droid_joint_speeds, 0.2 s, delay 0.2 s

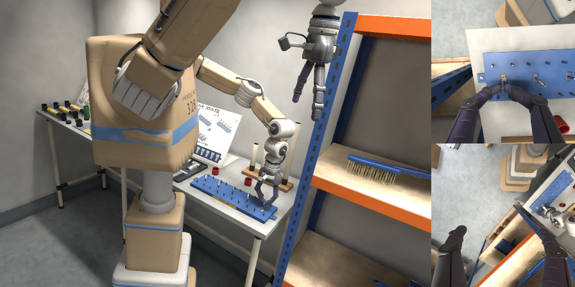R joints 149 12 -121 86 -84 58 61, 364 -189 532, 0 0 -100, 0 100 0, 126, tips 0 -74 146, 0 74 147. L joints 72 2 -107 57 -65 -6 109, 409 120 59, 0 0 -100, -80 60 0, 2, tips 0 10 146, 0 -9 147. Torso joints 688. Base. Camera 146 -790 670, 4 92 -39, 99 0 10

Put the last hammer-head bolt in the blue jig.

[0.00, 0.00, 0.00, 0.00, 0.00, 0.00, 0.00, 0.00, 0.000, 0.000, 0.000, 0.000, 0.000, 0.000, -0.03, -0.01, 0.03, -0.05, -0.01, -0.02, 0.10, 1.00, 0.000, 0.000, 0.000, 0.000, 0.000, 0.000, 0.000, 0.000, 0.000, 0.00]
